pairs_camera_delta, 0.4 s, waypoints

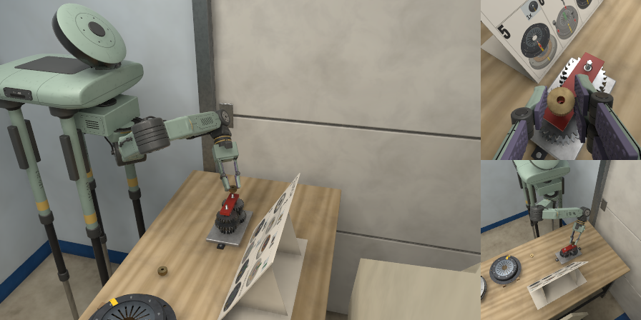R -28 86 1441, 22 95 -24, -96 16 -24, 29. Base. Camera 925, -2 -88 -48

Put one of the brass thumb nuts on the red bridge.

position x=+0 y=+9 z=+3 grip=-4 | base forward=+0 left=+0 turn_left=+0.0
